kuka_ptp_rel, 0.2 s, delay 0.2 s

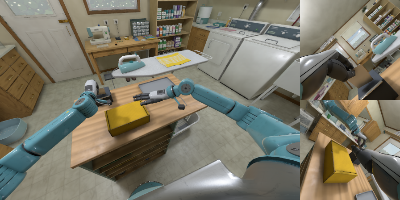R joints 38 51 -39 110 82 -49 -27, 474 -158 121, 15 27 -95, 47 83 31, 29, tips 56 104 74, 27 143 97, 4 153 102. L joints 57 24 -64 90 -18 -58 76, 672 113 170, 67 0 -74, -74 -1 -67, 0, tips 15 -42 123, 21 -53 125, 4 -55 124. Torso joints 350. Base. Head -20 46. Camera 130 -28 557, 65 -24 -72, -34 -94 0

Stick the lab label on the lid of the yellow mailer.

R: PTP_REL {A1 -0.02, A2 0.03, A3 0.01, A4 0.05, A5 -0.01, A6 0.02, A7 0.02}
R: GRIP(28.9)
L: PTP_REL {A1 -0.03, A2 0.05, A3 0.02, A4 0.16, A5 0.00, A6 -0.10, A7 -0.04}
